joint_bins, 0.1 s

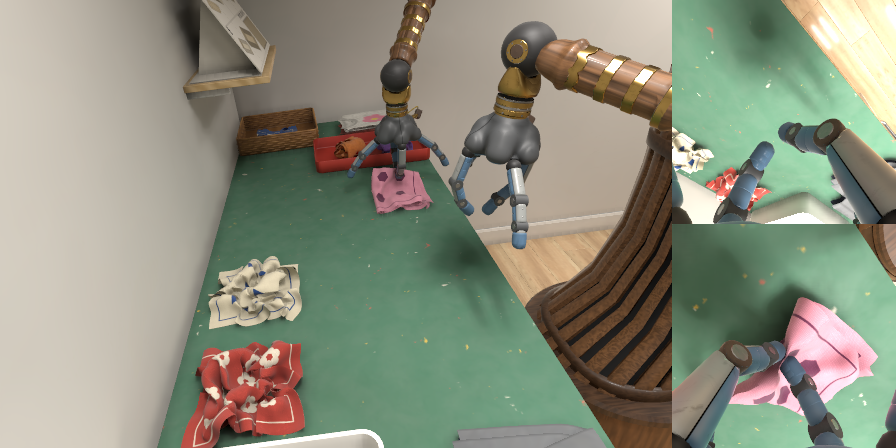R joints 38 82 -126 91 78 -56 -31, 659 -227 60, 0 -3 -100, -2 100 -3, 0, tips 0 -12 180, 139 0 161, 0 8 176, -140 0 160. L joints 68 53 -98 123 46 -97 53, 579 247 198, 18 0 -98, -98 -2 -18, 15, tips 0 5 177, 140 0 161, 0 -29 179, -140 0 160. Torso joints 482. Base. Camera 865 964 644, 0 -85 -52, -99 7 -10

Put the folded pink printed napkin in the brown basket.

129 129 130 129 130 127 126 0 128 128 128 128 128 128 128 128 128 128 128 128 128 128 128 128 128 128 128 20 128 128 128 128 128 128 128 128 128 128 128 128 128 128 128 128
